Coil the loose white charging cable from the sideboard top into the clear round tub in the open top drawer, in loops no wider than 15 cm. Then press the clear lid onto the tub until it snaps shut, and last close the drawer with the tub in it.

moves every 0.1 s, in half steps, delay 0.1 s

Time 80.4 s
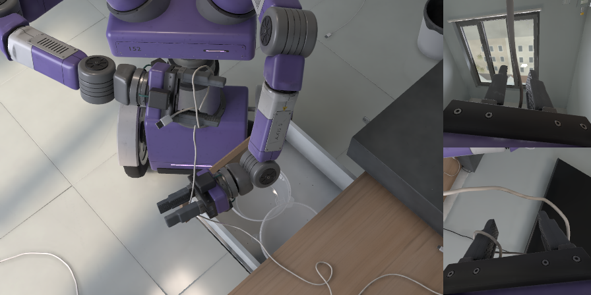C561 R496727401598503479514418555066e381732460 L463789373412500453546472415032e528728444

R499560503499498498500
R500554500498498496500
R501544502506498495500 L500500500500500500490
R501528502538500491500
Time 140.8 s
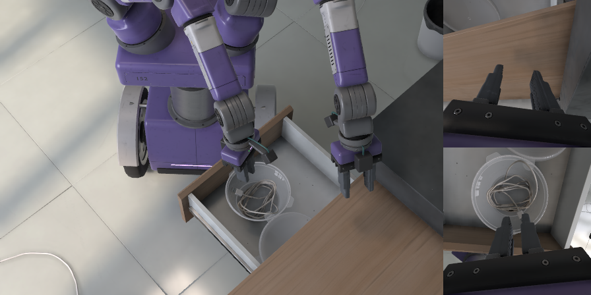C561 R508822414511598486448494415017e470730481 L568801392513591460596500529045e545718483

hold
R492498502500496500500 L496500502501498502490
R456486514496476502500 L478506504505492502500
R418474527491452504500e425436515 L456512505511484504500
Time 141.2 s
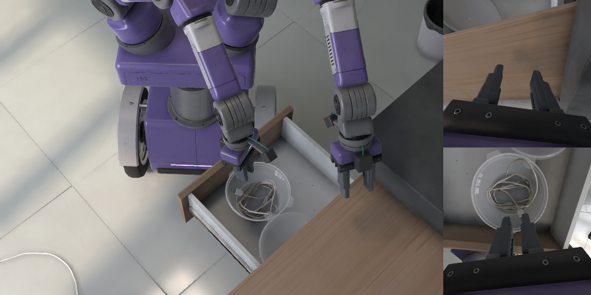C561 R507821414511598486451493413017e470730481 L568801392512591460595500530045e545718483

R396468533490440507500 L443514505513480505500
R393472530489440510540 L443516506513478505500
R391484522492440515540 L445516506511478506500
R385496514493442519540 L443516506512478508500
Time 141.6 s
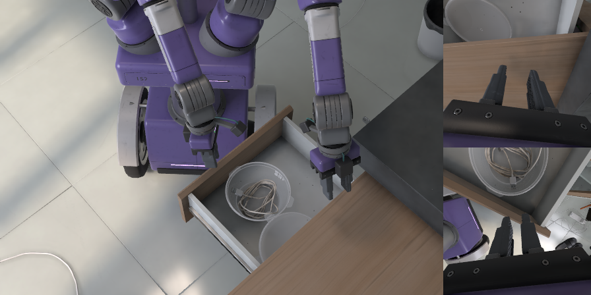C561 R485815420512598483492484402020e453716485 L557804393514595471590500544035e540718479

R382506506495442522540 L443520506512478508500
R383512504494442525540 L443524506513478509500
R383512504492442526538 L441528505511476510500
R382512502494444525500 L439530506511476510500
